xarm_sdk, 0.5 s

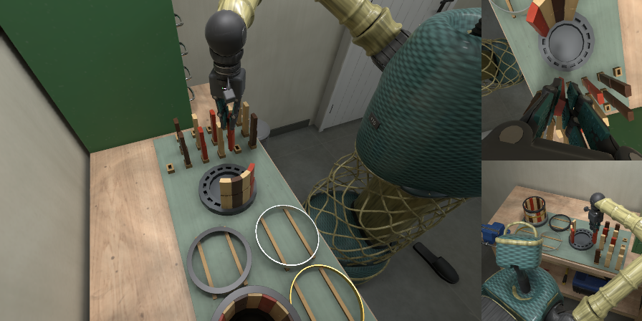R 676 36 222, 0 0 -100, 96 -29 0, 13. Base. Camera 691 562 653, -6 -65 -76, -100 8 1
arm.set_servo_cartesian([676.2, 35.8, 222.1, -179.8, 0.2, 73.4])
arm.set_gripper_position(97)
base.move(0.0, 0.0, 0.0)

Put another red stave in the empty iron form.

arm.set_servo_cartesian([718.9, 115.3, 222.6, -179.9, -0.2, 21.3])
arm.set_gripper_position(53)
base.move(-0.1, 0.0, 0.0)
